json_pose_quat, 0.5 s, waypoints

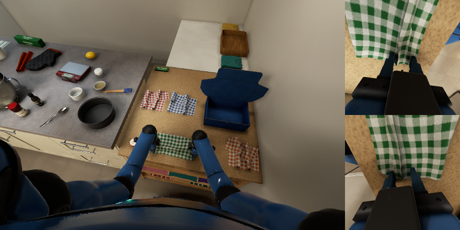R 456 -89 14, 0 0 -100, 100 0 0, 40. L 458 174 14, 1 0 -100, -100 1 -1, 40. Base. Head 7 56. Camera 100 9 949, 55 7 -83, 12 -99 0
{"right": {"position": [0.456, -0.089, 0.014], "rotation": [0.000, 0.708, 0.706, 0.000], "gripper": 0.040}, "left": {"position": [0.458, 0.174, 0.014], "rotation": [0.003, -0.705, 0.709, -0.001], "gripper": 0.040}, "base": [0.000, 0.000, 0.000], "head": [0.120, 0.979]}

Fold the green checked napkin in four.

{"right": {"position": [0.456, -0.089, 0.027], "rotation": [0.001, 0.708, 0.706, -0.001]}, "left": {"position": [0.458, 0.174, 0.027], "rotation": [0.002, -0.706, 0.708, 0.000]}, "head": [0.124, 0.976]}
